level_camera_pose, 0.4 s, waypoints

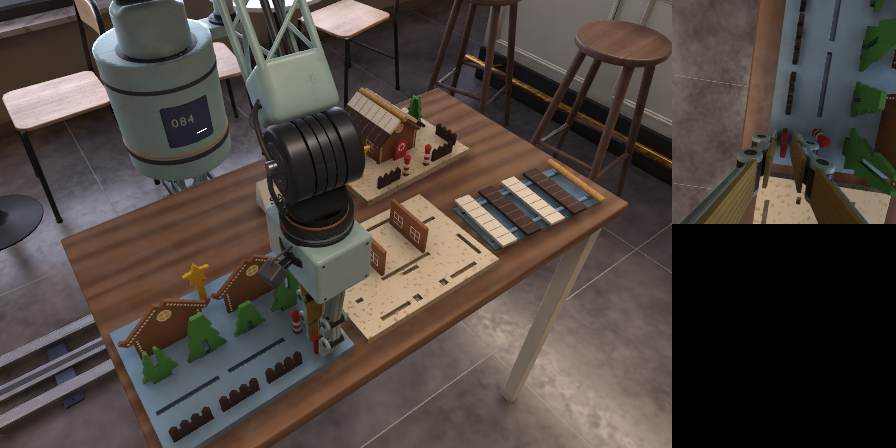R -27 670 443, 0 100 0, -58 0 81, 22. Base. Camera 723, -1 70 71, 100 1 0
R493668361500600500442500581022 B500500500

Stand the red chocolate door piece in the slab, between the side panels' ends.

R493668361500600500442500581000
